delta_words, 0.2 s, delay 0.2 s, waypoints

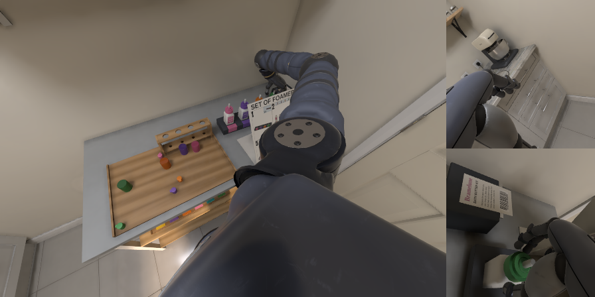R 279 507 713, 0 100 0, 100 0 0, 50, tips 15 14 124, 24 79 126, 7 79 125, -10 41 65, -22 40 56. L -553 317 -189, -33 94 10, 90 34 -26, 96, tips 15 12 123, 21 -106 124, 4 -106 125, -13 -107 122, -28 -104 102. Base. Head -54 55. Camera 633, 0 82 57, 100 0 0

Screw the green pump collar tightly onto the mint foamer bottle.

R right 1 up 1 near 2 ccw 43 close 1t500500500i500499500m500499500r500500500l500500503 L right 1 near 1 tipaway 0 B500500500 E504499
